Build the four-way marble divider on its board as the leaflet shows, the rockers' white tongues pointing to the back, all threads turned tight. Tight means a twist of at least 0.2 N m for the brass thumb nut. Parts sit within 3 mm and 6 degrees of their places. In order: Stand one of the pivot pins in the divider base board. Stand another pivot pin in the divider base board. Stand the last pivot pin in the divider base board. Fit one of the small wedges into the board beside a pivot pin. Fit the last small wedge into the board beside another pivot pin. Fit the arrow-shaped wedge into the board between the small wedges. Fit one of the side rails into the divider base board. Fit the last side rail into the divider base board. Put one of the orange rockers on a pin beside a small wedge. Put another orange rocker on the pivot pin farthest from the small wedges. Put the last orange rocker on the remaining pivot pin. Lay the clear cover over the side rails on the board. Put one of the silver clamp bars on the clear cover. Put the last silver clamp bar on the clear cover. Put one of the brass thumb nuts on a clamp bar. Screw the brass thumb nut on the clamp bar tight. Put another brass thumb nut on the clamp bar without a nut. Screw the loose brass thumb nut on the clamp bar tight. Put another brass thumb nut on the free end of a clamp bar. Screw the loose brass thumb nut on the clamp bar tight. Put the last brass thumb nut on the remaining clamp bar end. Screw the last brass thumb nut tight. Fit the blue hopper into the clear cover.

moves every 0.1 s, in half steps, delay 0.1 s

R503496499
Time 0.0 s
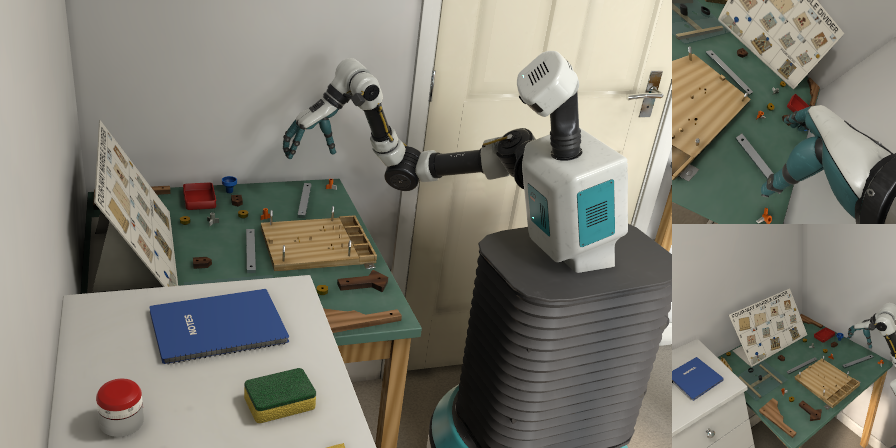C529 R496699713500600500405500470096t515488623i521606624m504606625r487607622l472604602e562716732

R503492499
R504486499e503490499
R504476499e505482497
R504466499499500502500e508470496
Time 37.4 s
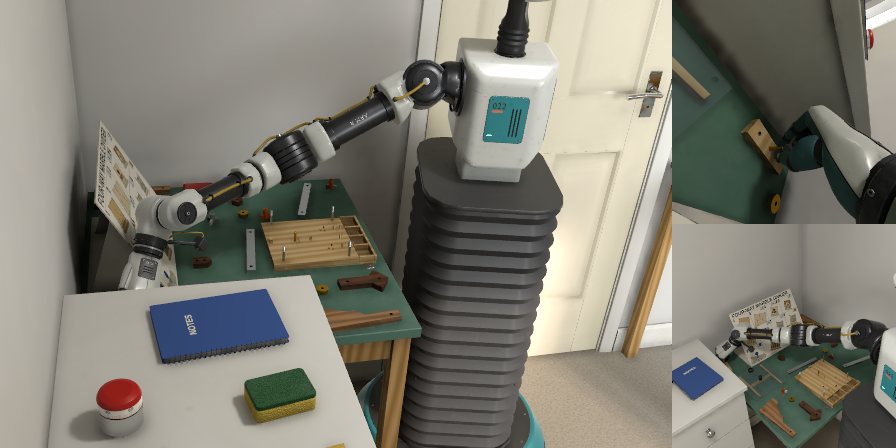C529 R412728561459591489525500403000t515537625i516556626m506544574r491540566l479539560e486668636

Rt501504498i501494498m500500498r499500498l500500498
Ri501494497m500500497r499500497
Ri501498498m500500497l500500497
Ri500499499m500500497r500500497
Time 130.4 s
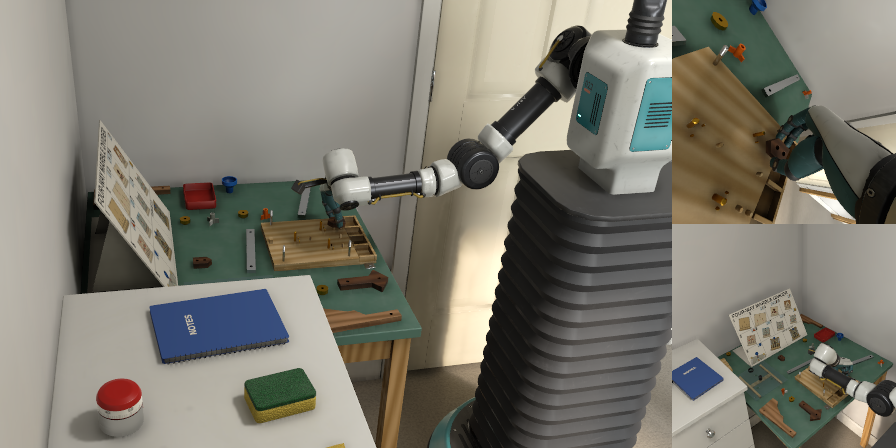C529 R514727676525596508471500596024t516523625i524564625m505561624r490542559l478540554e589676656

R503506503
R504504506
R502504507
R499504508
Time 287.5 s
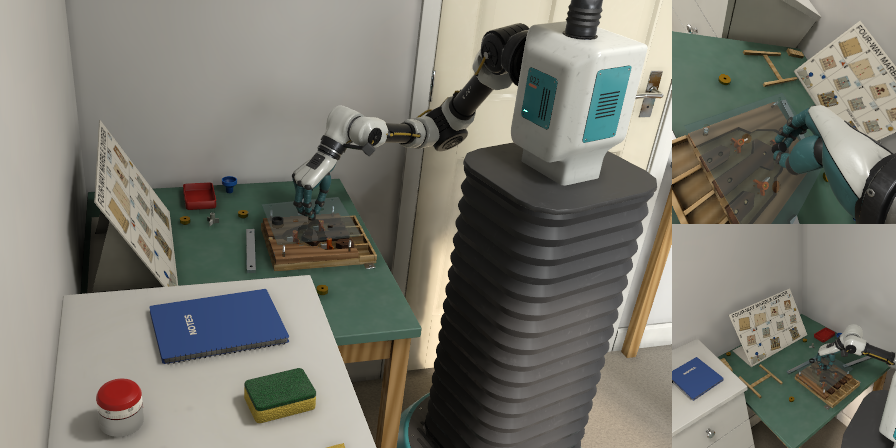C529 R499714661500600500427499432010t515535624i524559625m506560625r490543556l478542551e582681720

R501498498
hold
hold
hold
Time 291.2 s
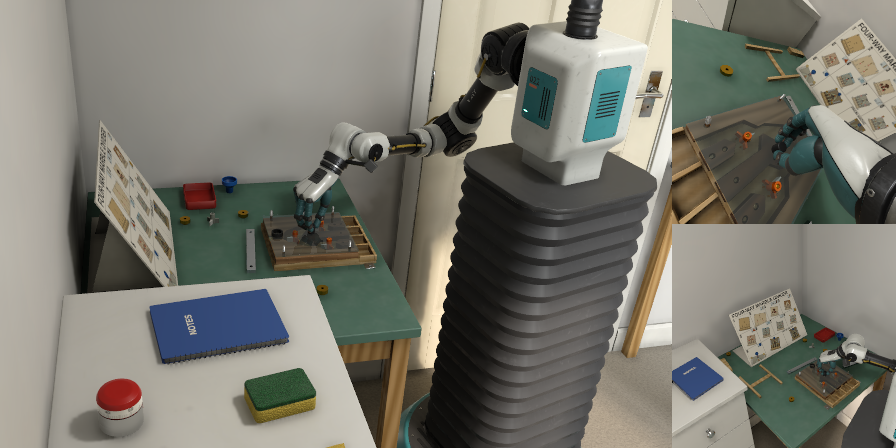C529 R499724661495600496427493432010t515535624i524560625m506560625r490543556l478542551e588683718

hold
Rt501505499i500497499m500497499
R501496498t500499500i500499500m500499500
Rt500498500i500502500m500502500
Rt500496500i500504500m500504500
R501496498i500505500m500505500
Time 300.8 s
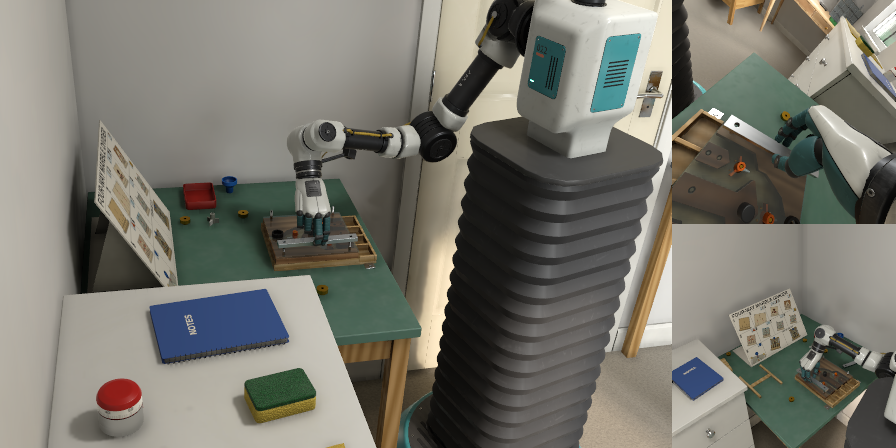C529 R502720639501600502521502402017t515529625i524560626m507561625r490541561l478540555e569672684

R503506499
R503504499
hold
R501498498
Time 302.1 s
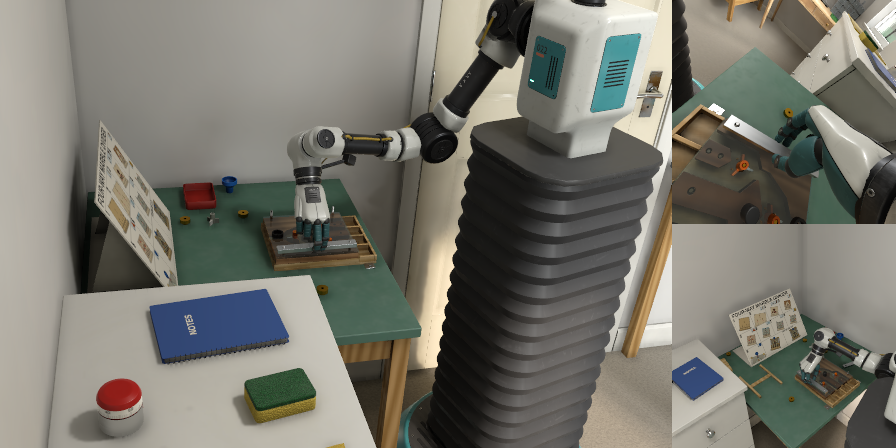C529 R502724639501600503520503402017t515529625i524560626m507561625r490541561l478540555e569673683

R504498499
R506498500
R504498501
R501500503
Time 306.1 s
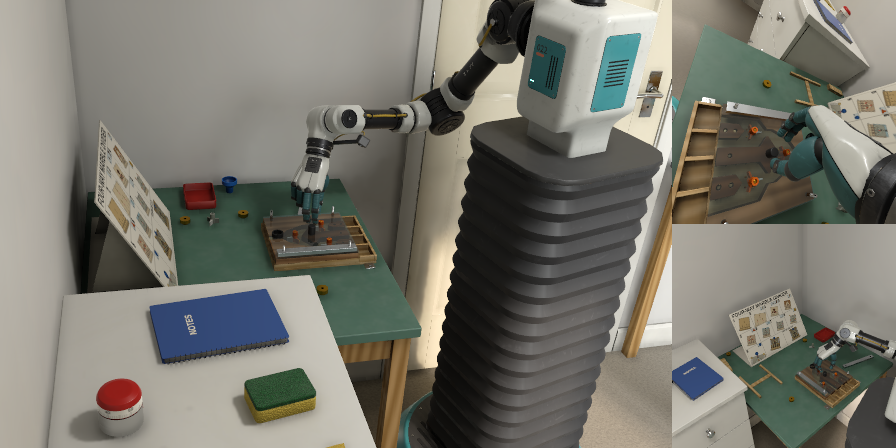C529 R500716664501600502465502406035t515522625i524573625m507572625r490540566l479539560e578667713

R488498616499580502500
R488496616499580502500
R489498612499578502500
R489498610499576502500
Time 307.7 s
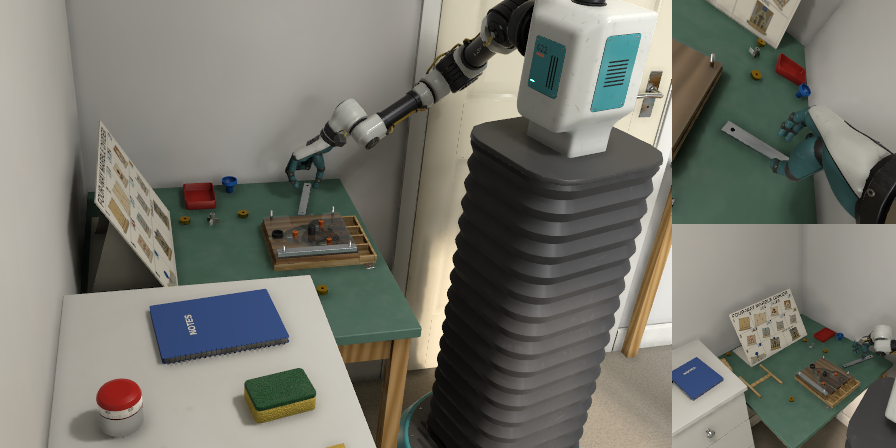C529 R494725719500600500400500506035t515522625i524573625m507572625r490540566l479539560e590648740

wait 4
R499522496
R499544496500502500500
R499552496
R499540497
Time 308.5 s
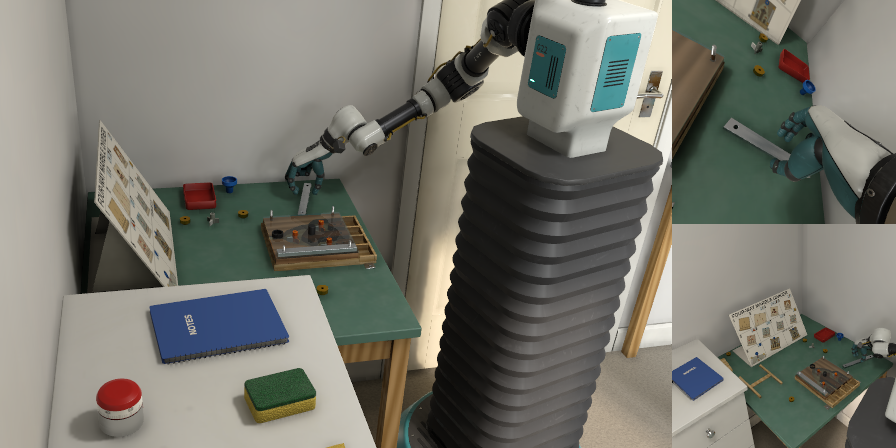C529 R493731719500600500400500507035t515522625i524573625m507572625r490540566l479539560e591653737

R499522497
R501508498
R501498498
Rt500500499
hold
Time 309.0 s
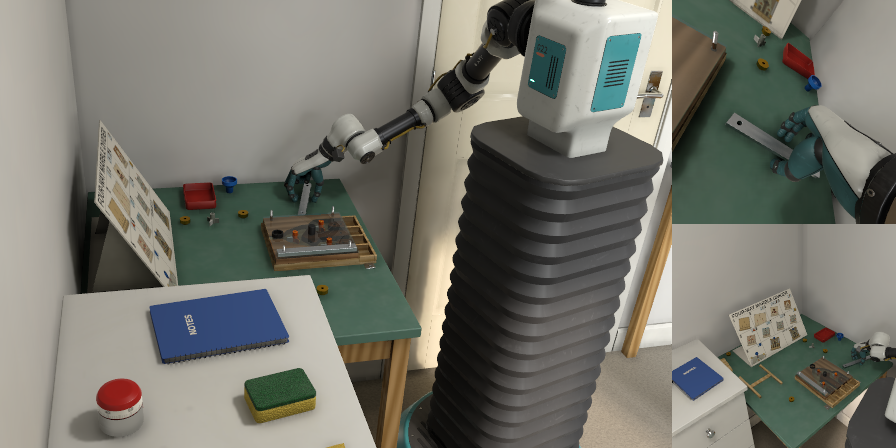C529 R493735719500600500400500507035t515522625i524573625m507572625r490540566l479539560e592658732

Rt500506500i500496500m500494500
Rt500504500
Rt500504500i500496500
Rt500505500i500496500m500494500
Ri500496500m500494500
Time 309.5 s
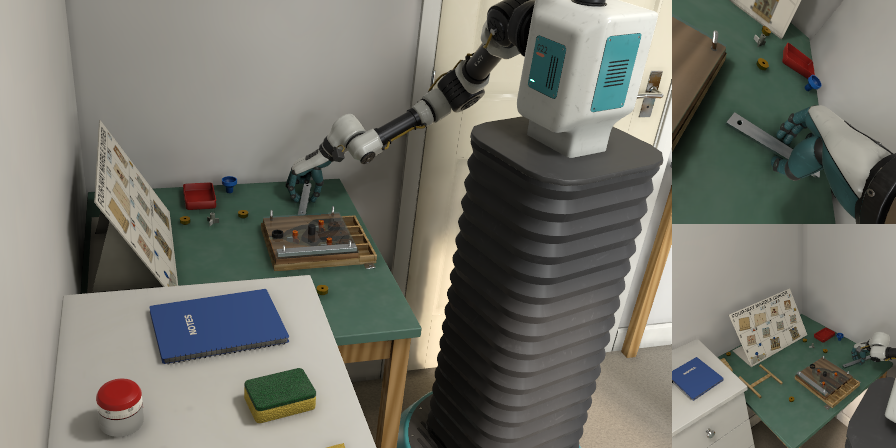C529 R493735719500600500400500507027t515525624i524569625m507567625r490540566l479539560e592658732

Rt500504500i500496500m500494500
Rt500505500i500495500m499500500
Rt500500499i500495500
Ri500495500
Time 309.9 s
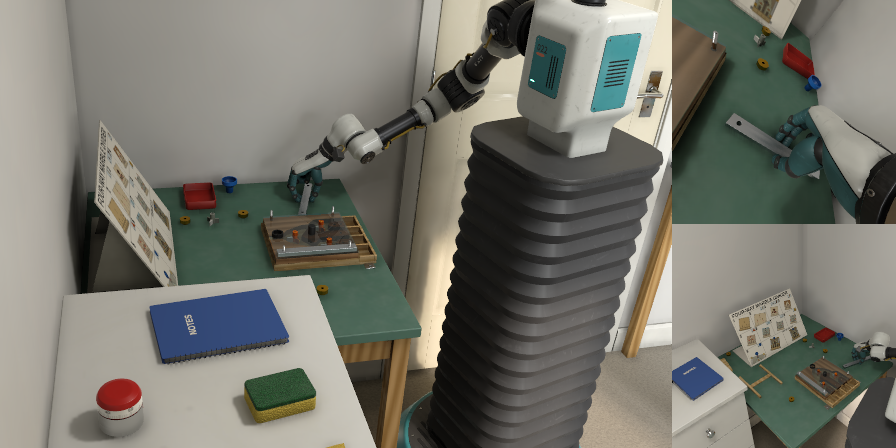C529 R493735719500600500400500507019t515529625i524564625m507562626r490540566l479539560e592658732

Rt500503499i499499500m500498499
Rt501507499m500496499r500500499l500500498
Rt501508499r500500497
Rt501506499i500499499l500500497
Rr500500497
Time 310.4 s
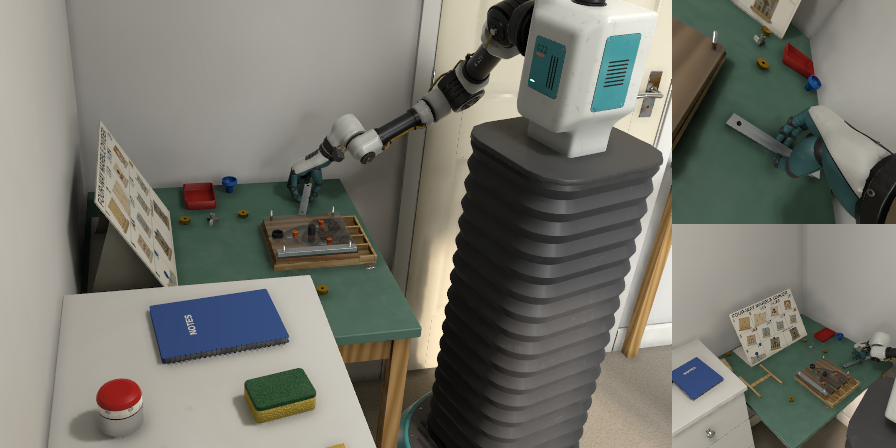C529 R493735719500600500400500507017t515530624i523562626m506562625r490540564l479539558e592658732

Rt500505499i500498499r500501498l500501498
Rr500501498
hold
R501492498
R500460500
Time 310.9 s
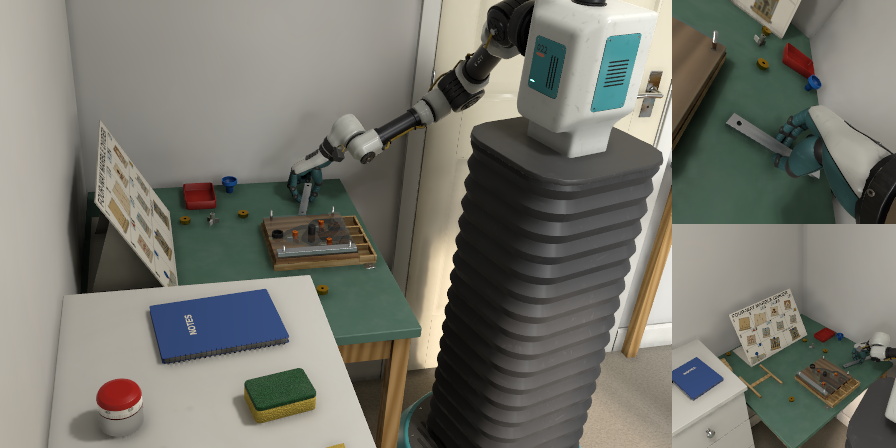C529 R493735719500600500400500507017t515530624i524562625m506562626r490541561l478540555e592658732

R499424497500496500500
R500408487500484500500
R502416475500468500500
R502440463500448500500
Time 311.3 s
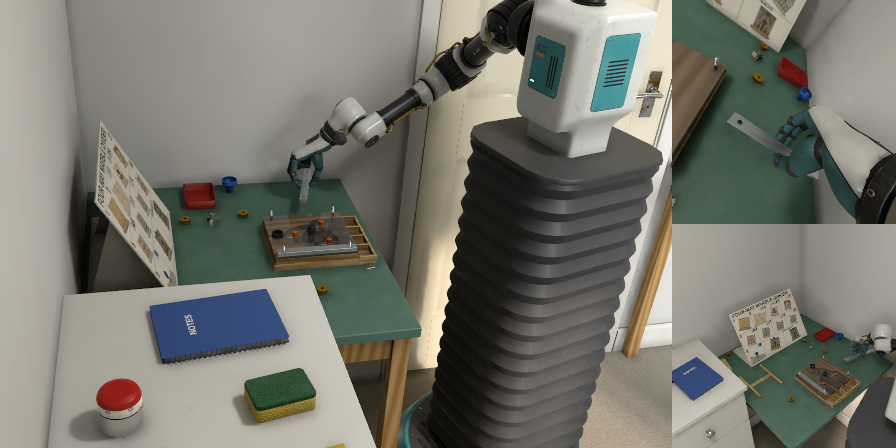C529 R493722718500600500400500500017t515530624i524562625m506562626r490541561l478540555e590647741

R500464454501436498500
R498484453501436498500
R498492455500440500500
R499496458498442499500
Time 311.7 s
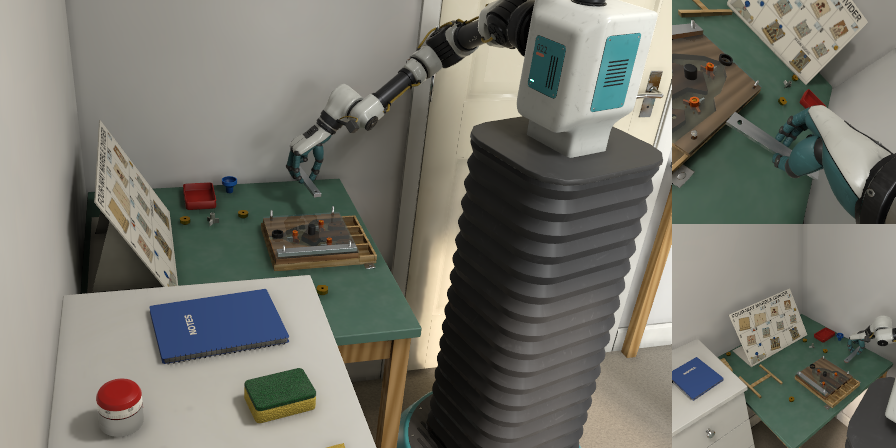C529 R493716710500600501408500461017t515530624i524562625m506562626r490541561l478540555e583633747

R501496458500440500500
R502494456500440500500
R501496452500436500500
R500496448500432500500
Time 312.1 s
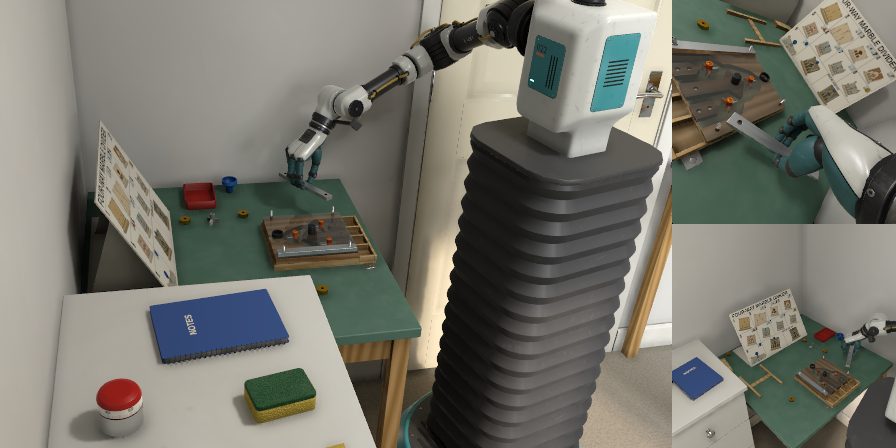C529 R493716702500600501431500428017t515530624i524562625m506562626r490541561l478540555e578635745

R501496446498428499500
R500496448498428499500
R500496448500428500500
R502496450500432500500
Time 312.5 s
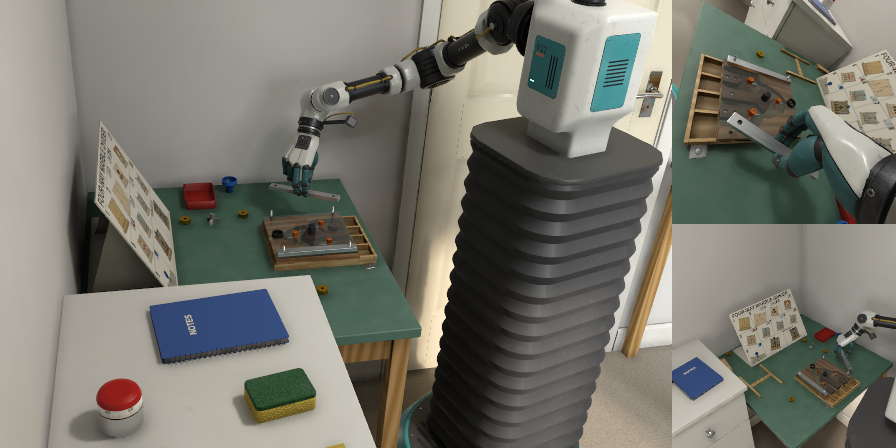C529 R493716692500600500473500404017t515530624i524562625m506562626r490541561l478540555e573646736

R501496452500436500500
R500498460500444500500
R502502467500458500500
R503506478502472501500
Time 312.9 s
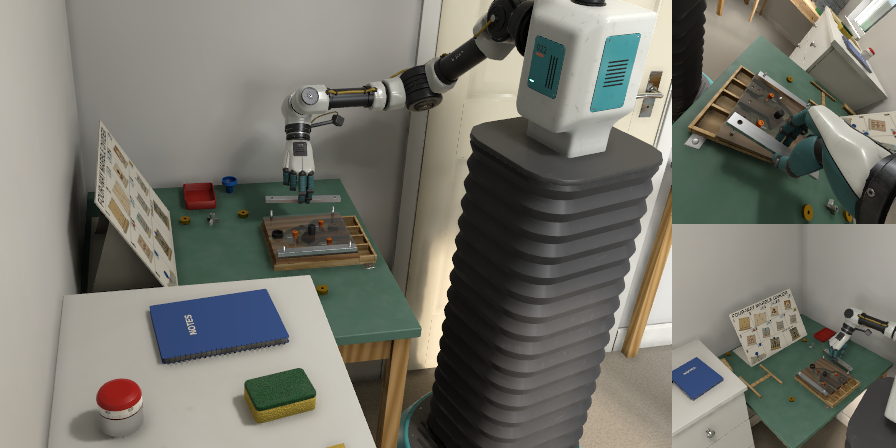C529 R493716683500600499515499401017t515530624i524562625m506562626r490541561l478540555e564655720

hold
hold
R502496501500500500500
hold
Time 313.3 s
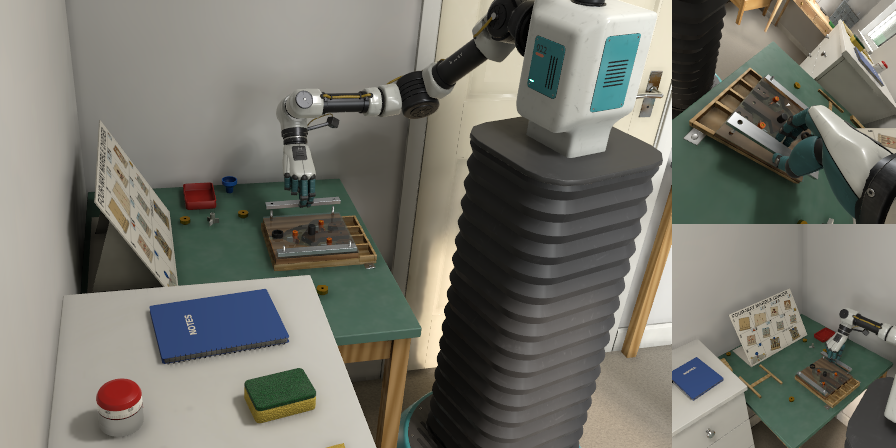C529 R493718681499600500523500403017t515530624i524562625m506562626r490541561l478540555e562657715

hold
R501502498504500501500
R503508499505498504500
R503510499
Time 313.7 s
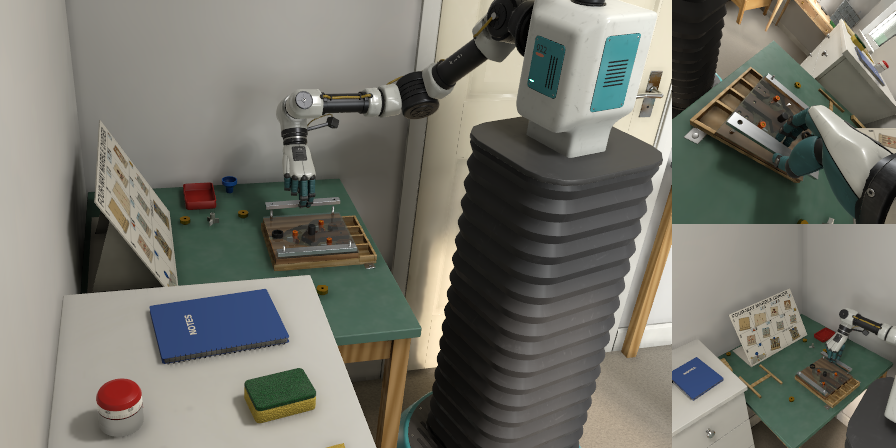C529 R493718681499600501523501403017t515530624i524562625m506562626r490541561l478540555e562658714

R502506501
R500504500
R501504498
R503504499
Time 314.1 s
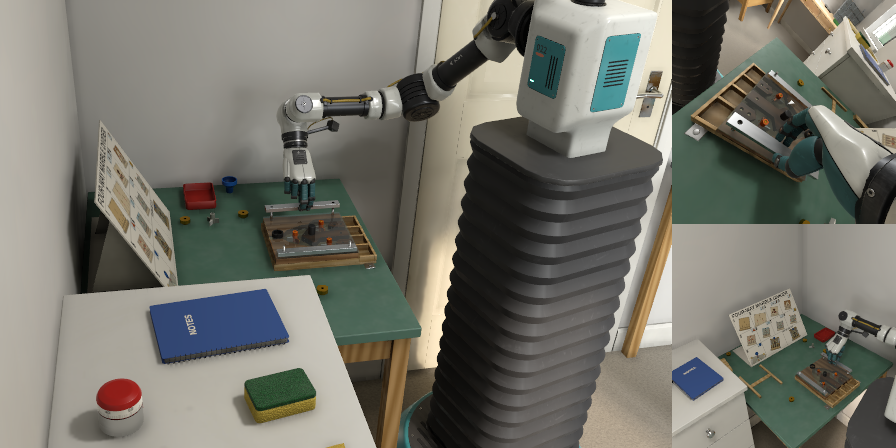C529 R492720681498600502524502403017t515530624i524562625m506562626r490541561l478540555e562658713

R503504499
R503502499
hold
hold
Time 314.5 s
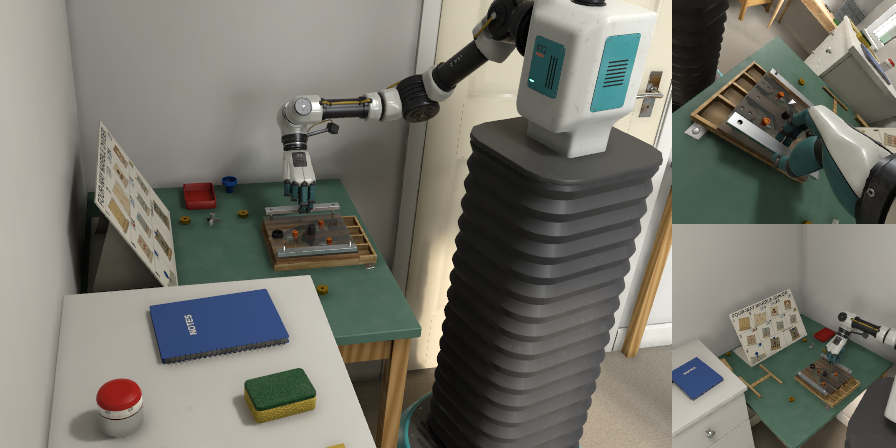C529 R493722681498600502524502403017t515530624i524562625m506562626r490541561l478540555e562659712

R503496499
hold
hold
hold
R504496499
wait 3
R500504500502500501500
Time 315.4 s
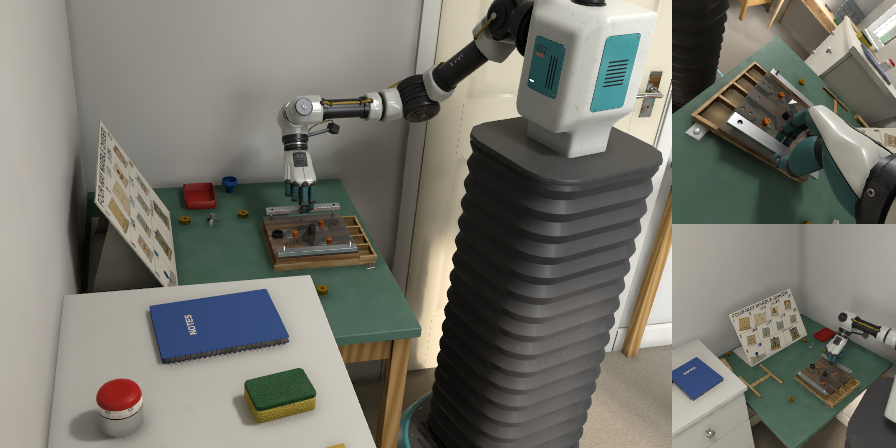C529 R493722681498600502524502403017t515530624i524562625m506562626r490541561l478540555e562659712

R500510500
R501510498
R501504498
R501500496
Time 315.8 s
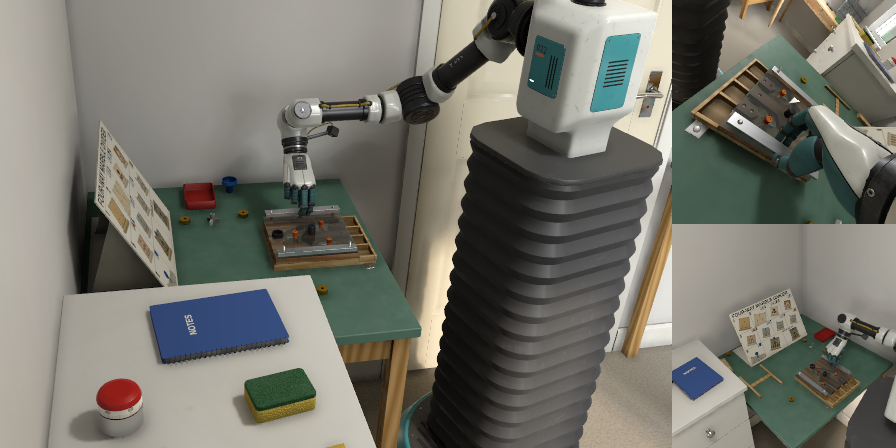C529 R493724681498600502524503403017t515530624i524562625m506562626r490541561l478540555e562660711

R503498497
R504498499
R506498502
R503498503
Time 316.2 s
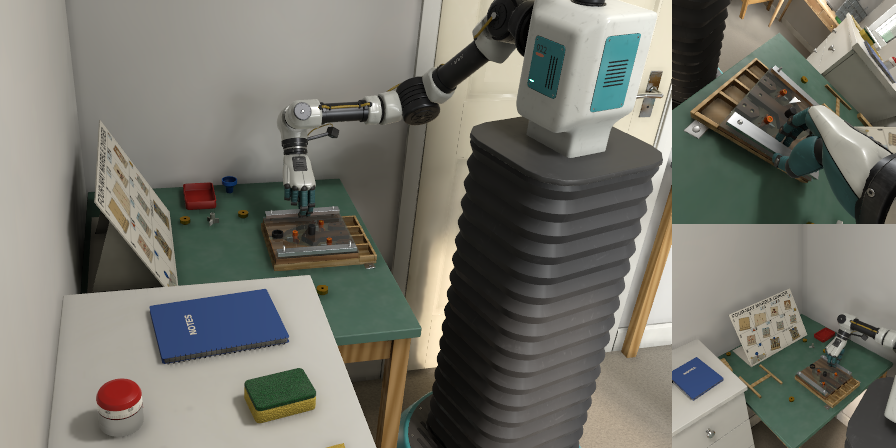C529 R493725681498600502524503403017t515530624i524562625m506562626r490541561l478540555e562660711

R500500500
hold
R499500497
R501498498
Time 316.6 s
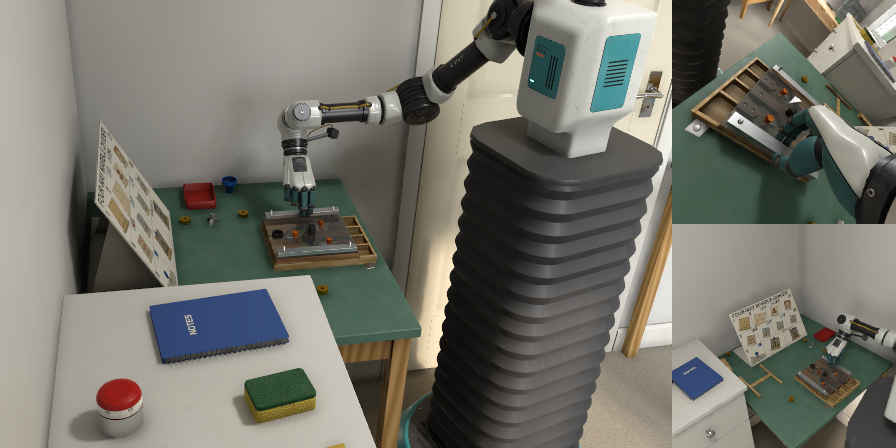C529 R493725682498600502524503403017t515530624i524562625m506562626r490541561l478540555e562660710

R503498499
hold
hold
R503496499
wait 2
R503498499502498501500
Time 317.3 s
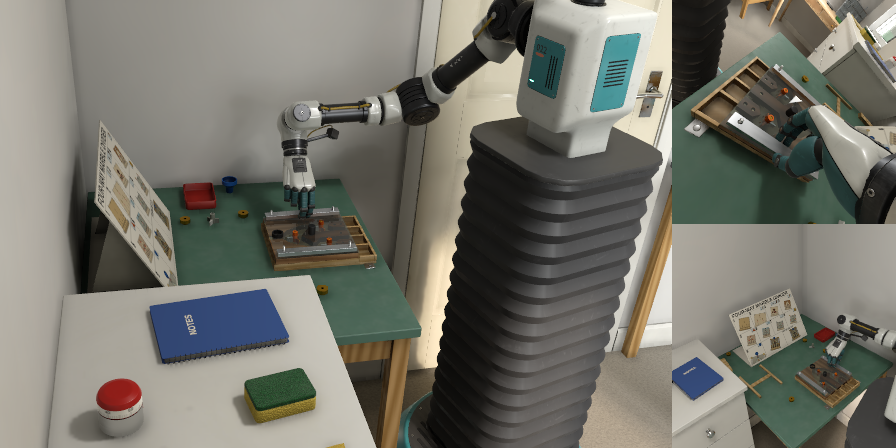C529 R493726681498600502524503403017t515530624i524562625m506562626r490541561l478540555e562660710

hold
R503500499
R503500499
hold
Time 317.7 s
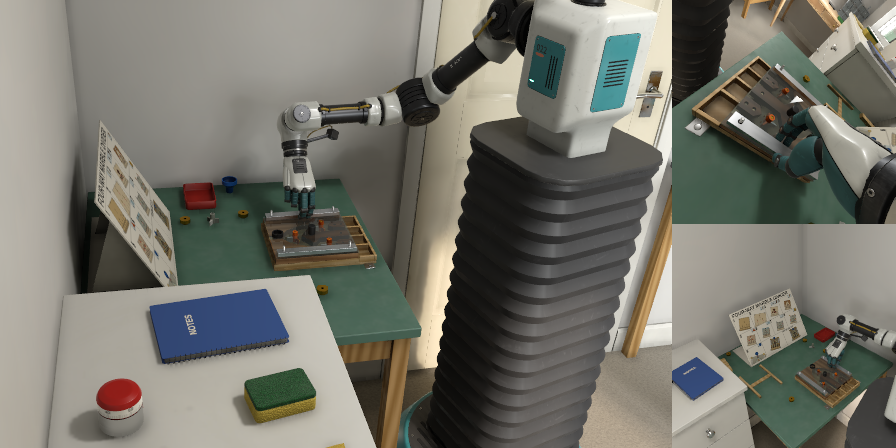C529 R493726681498600503525504403017t515530624i524562625m506562626r490541561l478540555e562660710

hold
hold
Rt500502500i500499500m500498499
Rt499500500i500499500m500499500
Rt500498500i500502500m500502500
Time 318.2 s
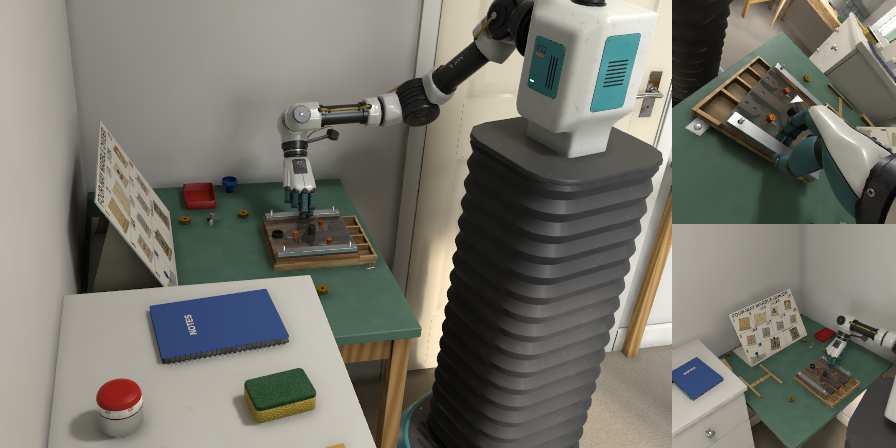C529 R493726681498600503525504403017t515530625i524562625m506562626r490541561l478540555e562660709

R503494499t500496500i500505500m500505500
Rt500496500i500505500m500505500
R503496499m500505500r500500501l500500501
Rr500500502l500500502
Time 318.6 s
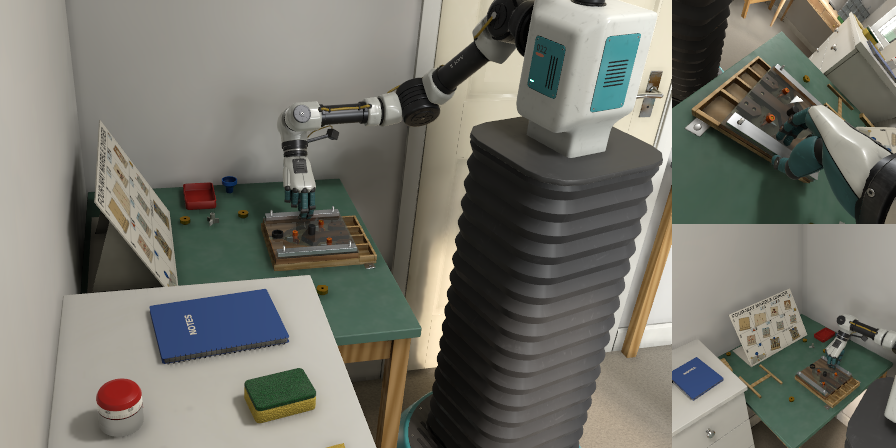C529 R493726681497600503525504403025t515526625i524567625m506566626r490541561l478540555e562660710

R500482500t500494500i500506500m500507500
R496452501r500500502l500500502
R481438506500518500500i500505500r500500502
R461452510500546500500r500500502
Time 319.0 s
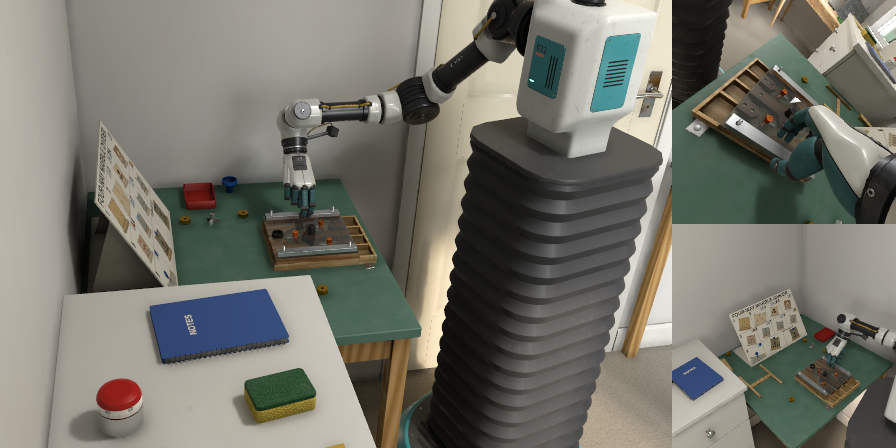C529 R492722682497600503525504403036t514521625i524572625m506573626r490541563l478540557e562659711

R444474517498570499500l501500501
R437488519498576499500r500499501
R432494520497580501500r500499501l501499501
R433496518497580501500
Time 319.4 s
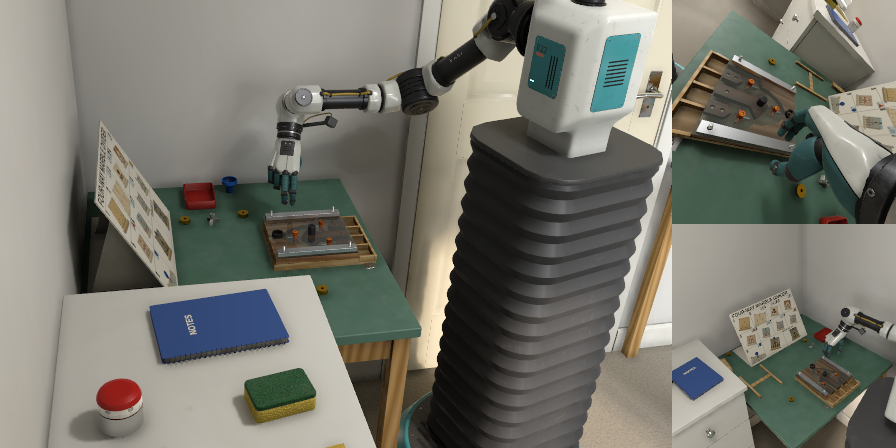C529 R482716685500600503486503401039t514519625i524574625m506574626r490541565l479540559e561656716

R433498518497580501500
R432498520499578502500
R432498520499578504500
R435498519499578504500
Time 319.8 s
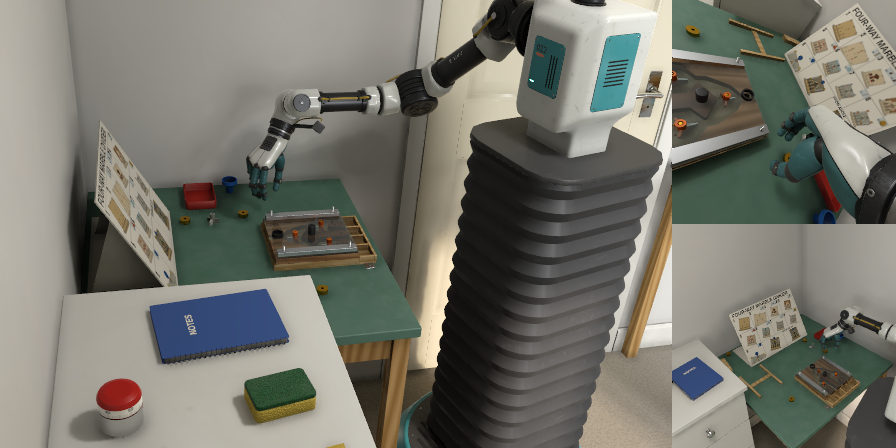C529 R469716689501600501437502423040t514519625i524574625m506574626r490540566l479539559e561657714

R440506516499572504500
R449518515499560502500
R463532509501542503500
R482540503502522501500
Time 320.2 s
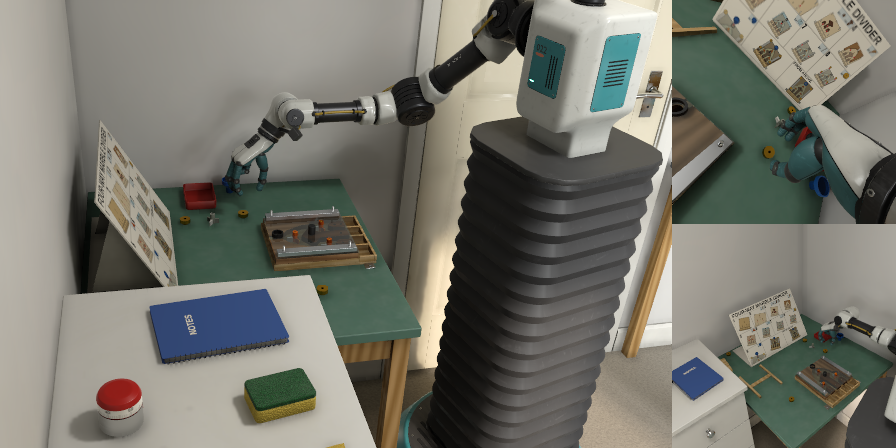C529 R457718693500600499408500461040t514519625i524574625m506574626r490540566l479539559e558659706

R498536499
R503518499
hold
hold
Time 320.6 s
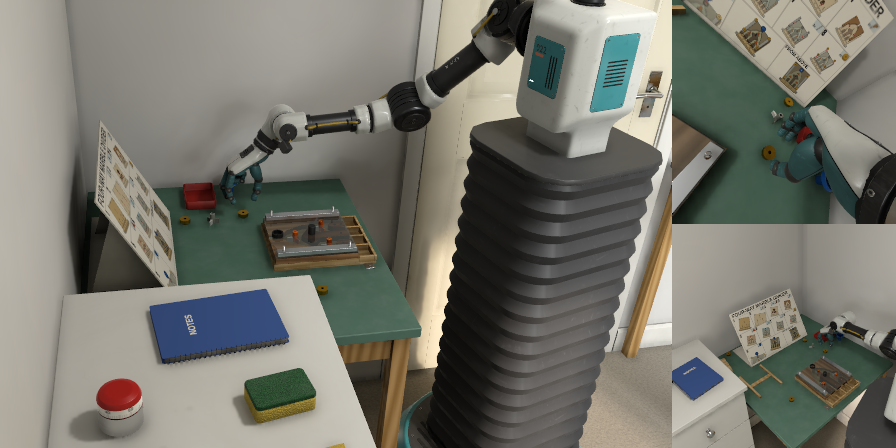C529 R454725694500600500405500470040t514519625i524574625m506574626r490540566l479539559e555660700

hold
R504522499
R504544499
R504552499
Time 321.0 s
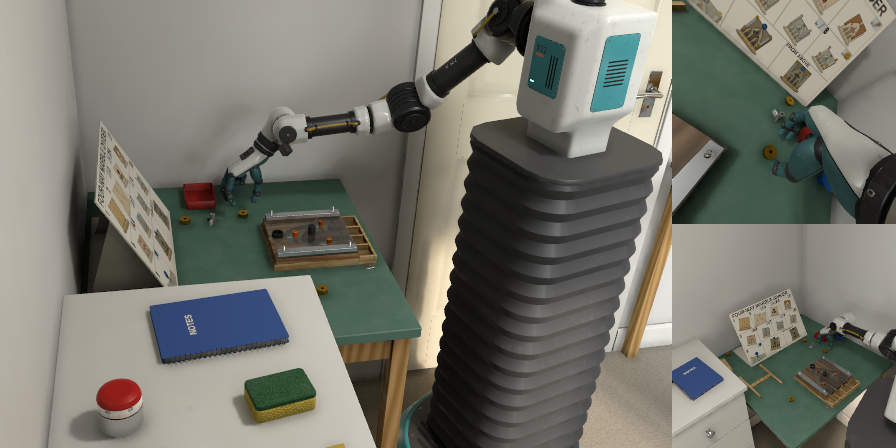C529 R454728694500600500405500470040t514519625i524574625m506574626r490540566l479539559e555660699

R503538499501500503500
R504522499
hold
hold
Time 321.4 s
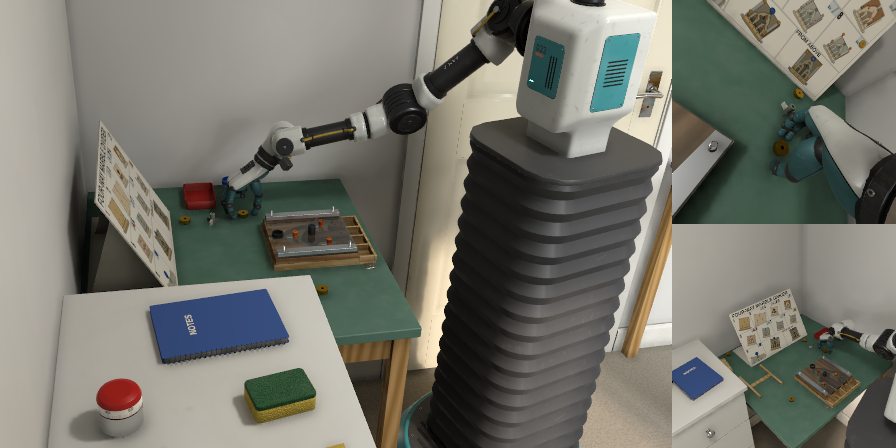C529 R454735694500600500405500470040t514519625i524574625m506574626r490540566l479539559e552659694

hold
R503494499
hold
hold
R503494499
hold
R503494499
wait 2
Rt501506500i500495500m500494500
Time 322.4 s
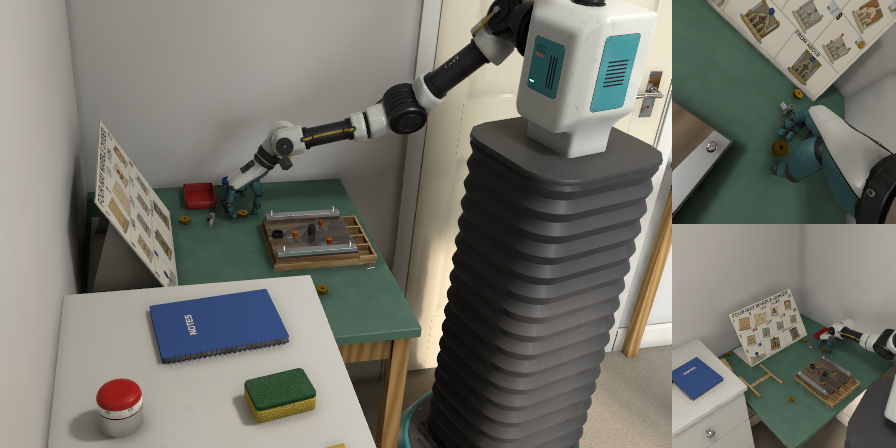C529 R454735694500600500405500470040t514519625i524574625m506574626r490540566l479539559e552659694

hold
Rt500506500i500495500m500494500
Rt500505500i500495500m500494500
Rt500505500i500495500m500494500
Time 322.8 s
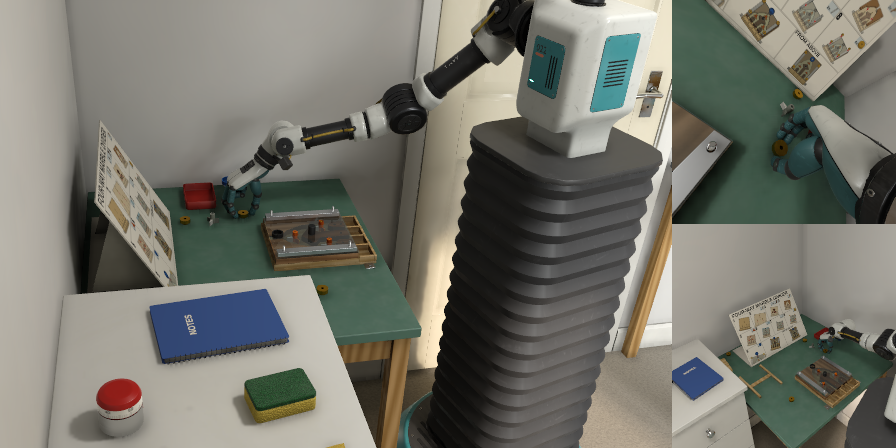C529 R454735694500600501405500470027t515526625i524568625m506568626r490540566l479539559e552659694

Rt500505500i500495500m500494500
Rt500503500i500495500
Rt500503499i500499500m500498499
Rt500507498i499498499m500497498r500500498l500500498
Rr500500497
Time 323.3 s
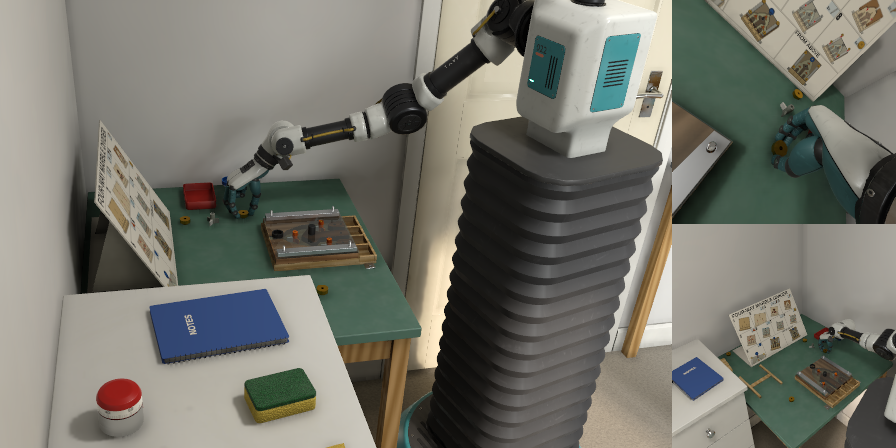C529 R454735694500600500405500470021t515528625i524564626m506563626r490540566l479539559e552659694

Rt501509498i499496499m500495498l500500497
Rt501508498r500500497
Rr500500497l501501498
hold
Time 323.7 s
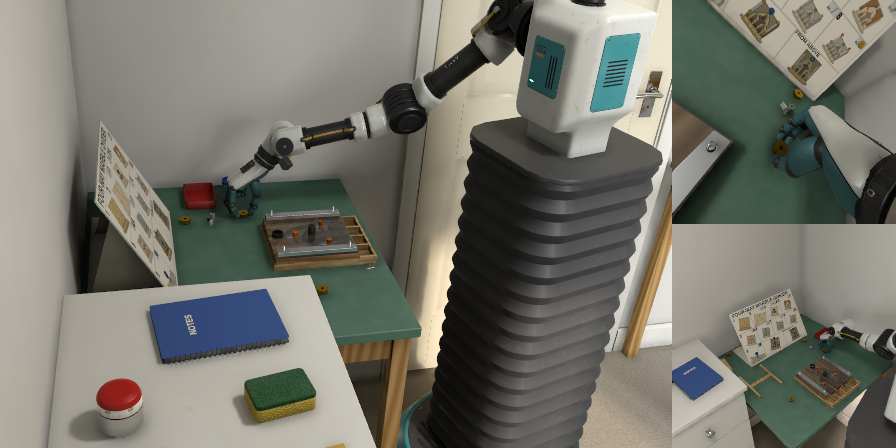C529 R454735694500600500405500470019t515529625i524564626m506563626r490540562l479539556e552659694

Rr500501498l500501498
R503488499
R503458499
R506426500500496500500
R528406499500480500500
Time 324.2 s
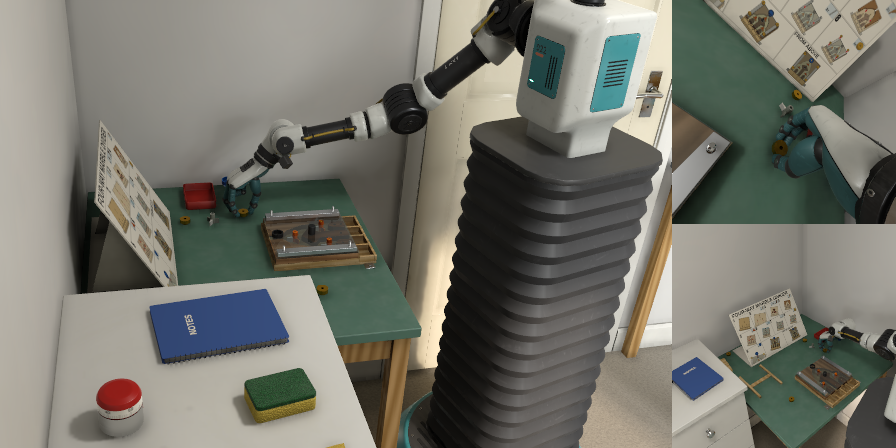C529 R454733694500600500405500470019t515529625i524564626m506563626r490541560l479540554e553660696

R554406495500462500500
R587436486500438500500
R611468482498418499500
R624492481499408497500
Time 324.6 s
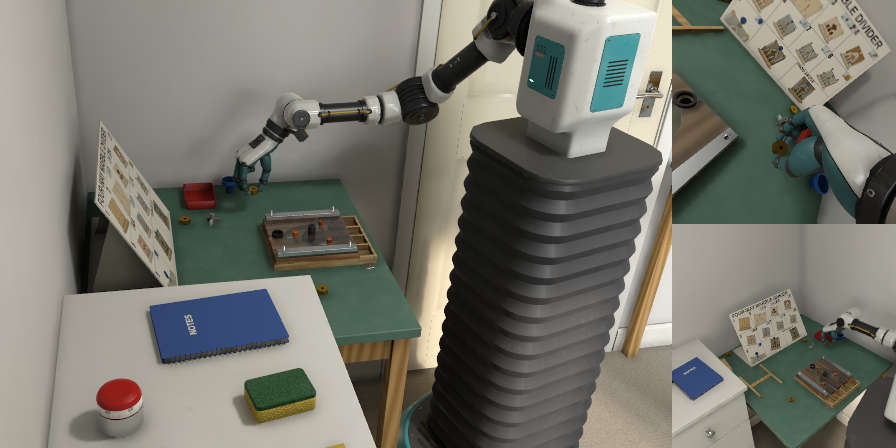C529 R463716693499600501414500449019t515529625i524564626m506563626r490541560l479540554e563659713

R626496482499406497500
R626498480499406497500
R624498481499408497500
R615496483499414497500
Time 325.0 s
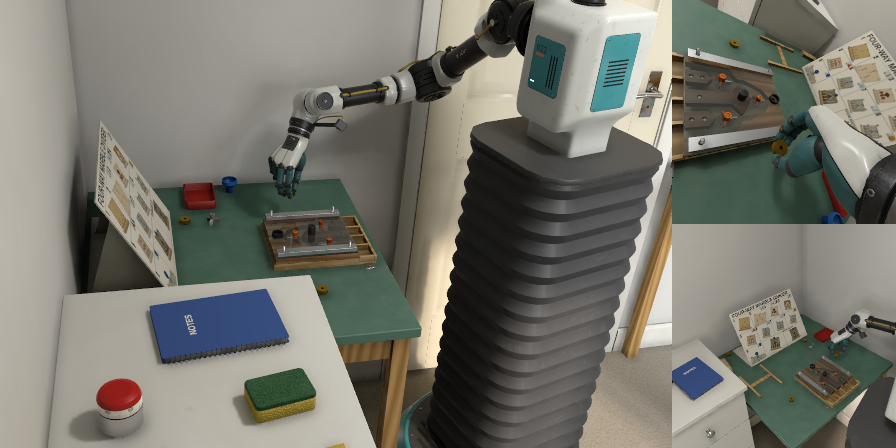C529 R487716689499600501461501408019t515529625i524564626m506563626r490541560l479540554e571651730

R604496485497422497500
R582500489497440497500
R560504490499456497500
R532504493500476500500
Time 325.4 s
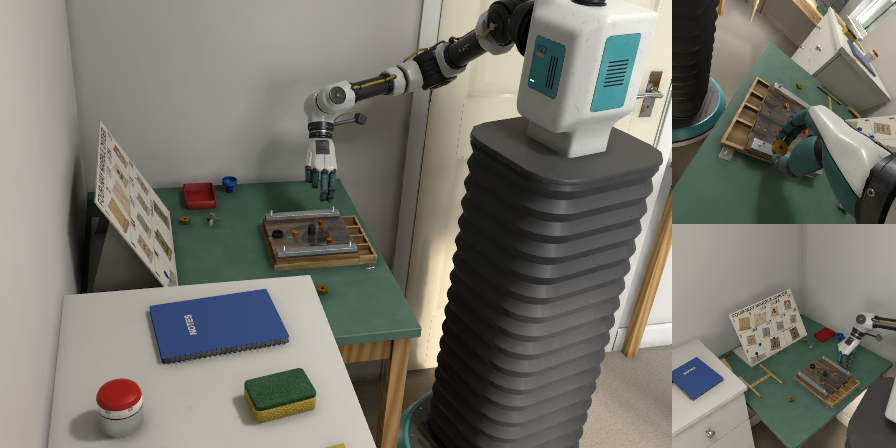C529 R508716686499600500512500401019t515529625i524564626m506563626r490541560l479540554e574646736

hold
hold
R501498498499500497500
hold
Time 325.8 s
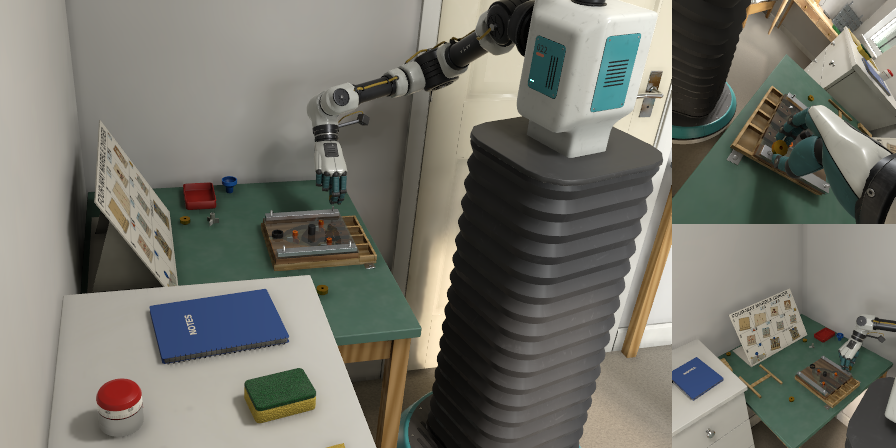C529 R512717686499600500523500403019t515529625i524564626m506563626r490541560l479540554e575647736

hold
R500504500
R500512500
R500514500499500502500t499507498m500496499r499501499
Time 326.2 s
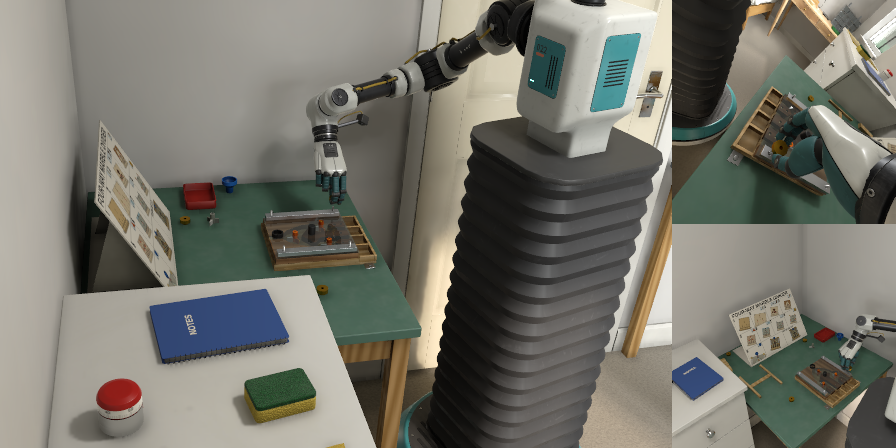C529 R512717686500600499523499403019t515529625i524564626m506563626r490541560l479540554e575647735

R501510498
R501506498
R501504498
R501502498
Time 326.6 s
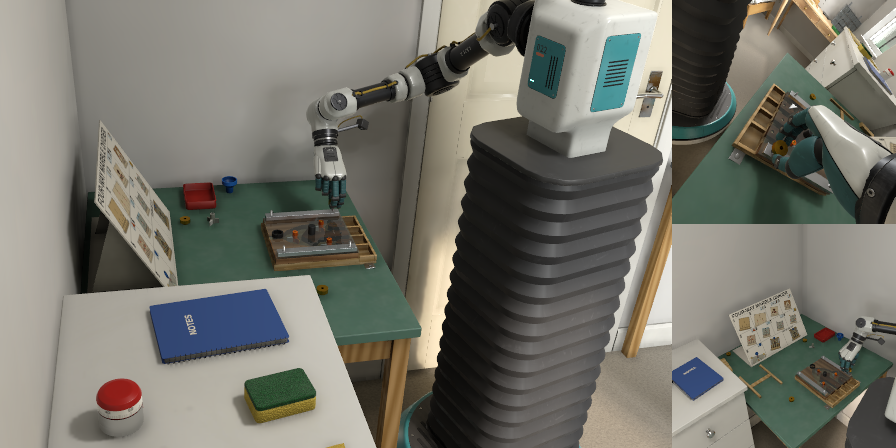C529 R512720686499600499523499403020t514529624i524564626m506563626r490542559l478540554e575650734

R501502498
Rt501508499
hold
R503498499
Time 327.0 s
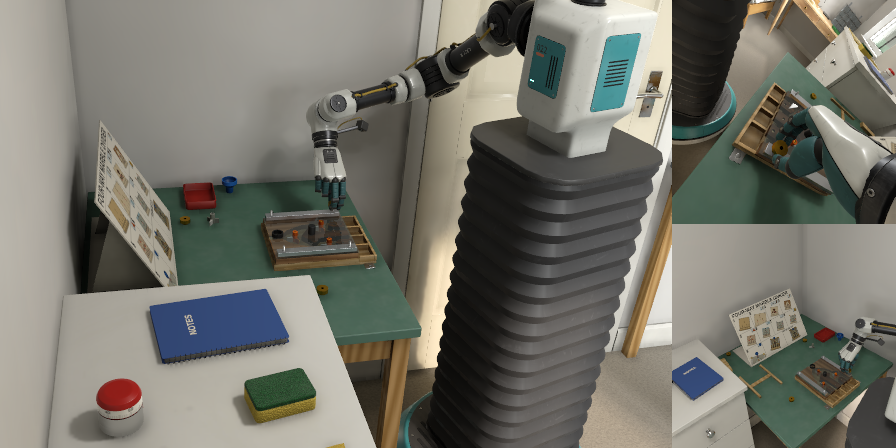C529 R512721686499600499523499403020t514529624i524564626m506563626r490542559l478540554e575650733

hold
hold
hold
hold
